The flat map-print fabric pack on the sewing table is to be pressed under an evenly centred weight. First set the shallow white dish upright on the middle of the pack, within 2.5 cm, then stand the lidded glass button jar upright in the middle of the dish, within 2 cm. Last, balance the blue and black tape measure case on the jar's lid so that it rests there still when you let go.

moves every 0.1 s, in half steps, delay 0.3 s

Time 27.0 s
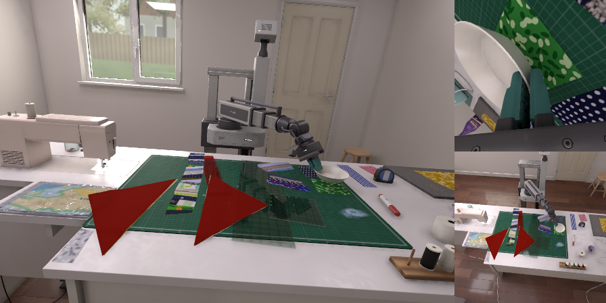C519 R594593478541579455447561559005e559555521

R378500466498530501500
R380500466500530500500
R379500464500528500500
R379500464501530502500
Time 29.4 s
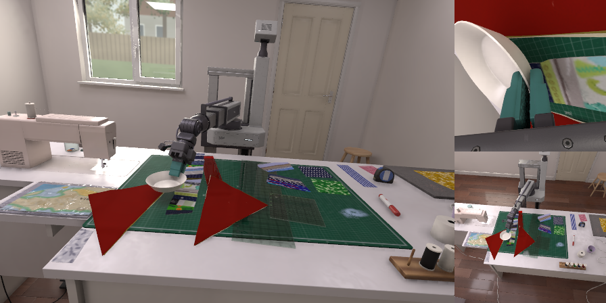C519 R452593441479579443528561574005e468555492

R378498466498520501500
R379498468498520501500
R377498469499520503500
R375500470501518502500
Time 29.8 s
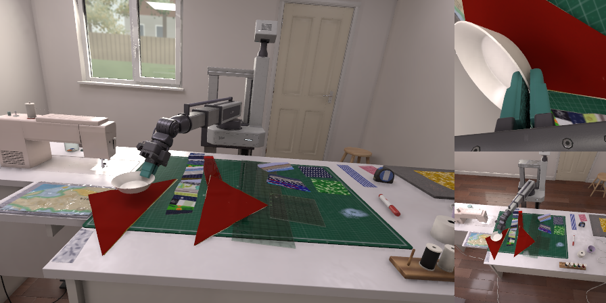C519 R428594435471580447538561570005e450555483

R376498472500518500500
R377498478498518501500
R379498484498518501500
R398500493499516503500
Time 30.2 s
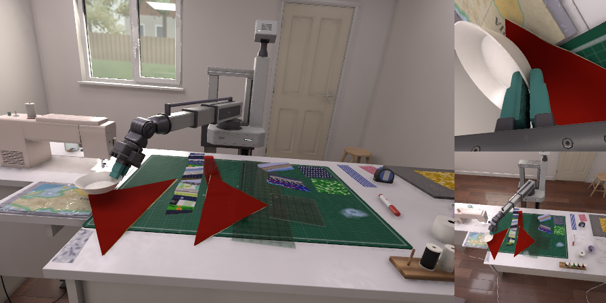C519 R404593430465579451547561564005e431555475

R424498496501512502500
R459498501
hold
R498500501
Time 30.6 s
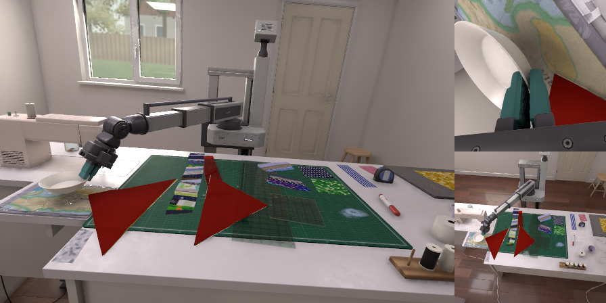C519 R385593427460579454553561559005e418555471

hold
hold
hold
hold
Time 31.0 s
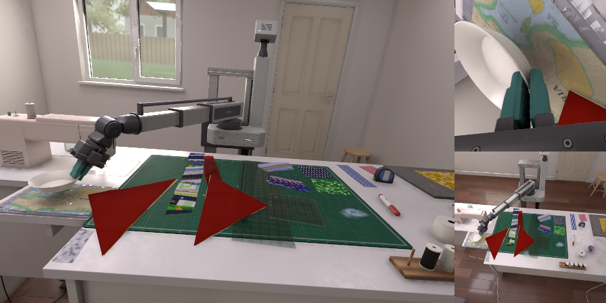C519 R379593428458579456554561558005e414555470

R499510498e500510500
R500526500e500528500
R500542500e500542500
R500546500e501548502
R500540500e500540500
R500524500e500524500
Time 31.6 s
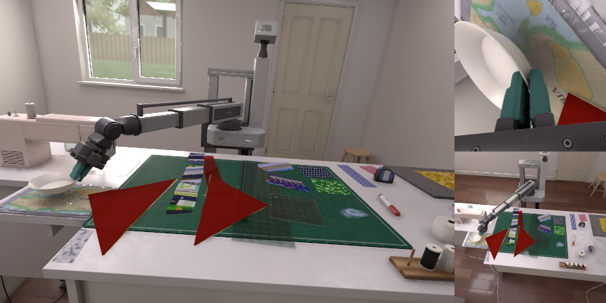C519 R379595428458579456554561558005e414557470

hold
hold
R500502500500500500500
hold
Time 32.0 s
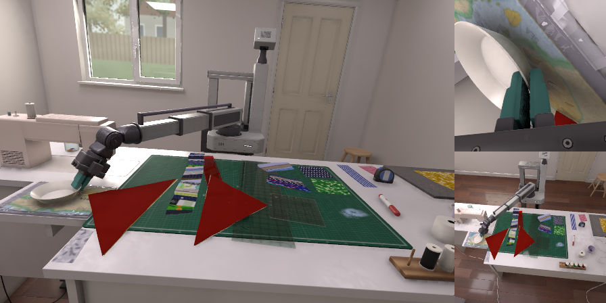C519 R379603428457579455553562558005e414565470

hold
hold
R499502498502500499510
hold
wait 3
